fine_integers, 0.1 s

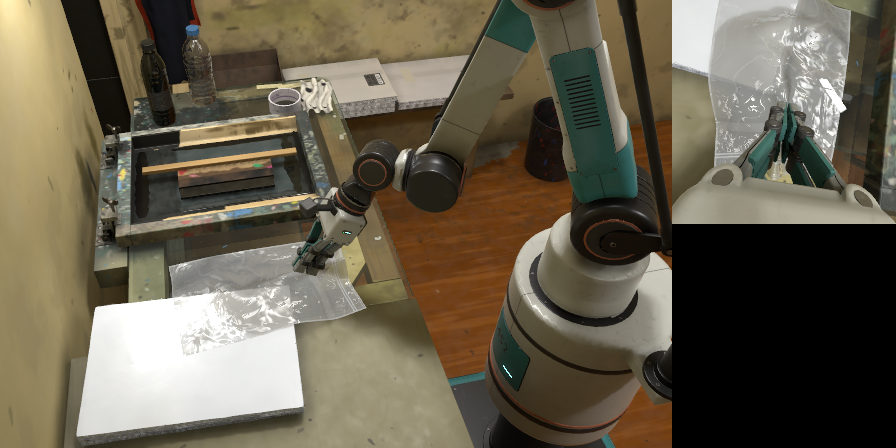R 494 -185 51, 50 1 -86, 1 -100 -1, 1. Camera 616 610 960, -15 -69 -71, -98 22 0
49410,-18503,5081,-30215,-92,-8178,149

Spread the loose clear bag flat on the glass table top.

47481,-21151,4337,-30617,405,-7297,64
